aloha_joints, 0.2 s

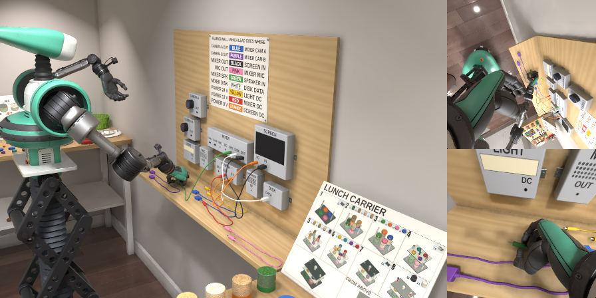R joints 42 24 -70 79 16 -39 90, 547 15 2, 10 51 -85, 98 -18 1, 9, tips 17 29 106, 18 64 108, 7 44 74, -10 40 66, -21 39 60. L joints -21 84 44 120 117 -75 134, 406 253 408, 35 -91 -21, -10 -25 96, 20, tips 15 -29 124, 21 -64 125, 4 -65 125, -12 -65 122, -28 -67 109. Torso joints 389. Base. Camera -319 -1782 737, 51 82 -28, 85 -53 1
[-0.373, 1.458, 0.762, 2.094, 2.042, -1.310, 2.337, 0.21, 0.015, -0.029, 0.124, 0.021, -0.064, 0.125, 0.004, -0.065, 0.125, -0.012, -0.065, 0.122, -0.028, -0.067, 0.109, 0.738, 0.415, -1.223, 1.377, 0.271, -0.689, 1.572, 0.10, 0.017, 0.029, 0.106, 0.018, 0.064, 0.108, 0.007, 0.044, 0.074, -0.010, 0.040, 0.066, -0.021, 0.039, 0.060, 0.389, 0.000, 0.000, 0.000]

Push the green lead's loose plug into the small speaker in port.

[-0.373, 1.459, 0.761, 2.093, 2.043, -1.311, 2.336, 0.21, 0.015, -0.029, 0.124, 0.021, -0.064, 0.125, 0.004, -0.065, 0.125, -0.012, -0.065, 0.122, -0.028, -0.067, 0.109, 0.731, 0.403, -1.223, 1.348, 0.270, -0.669, 1.569, 0.10, 0.017, 0.029, 0.106, 0.017, 0.064, 0.108, 0.007, 0.044, 0.074, -0.010, 0.040, 0.065, -0.021, 0.039, 0.060, 0.389, 0.000, 0.000, 0.000]
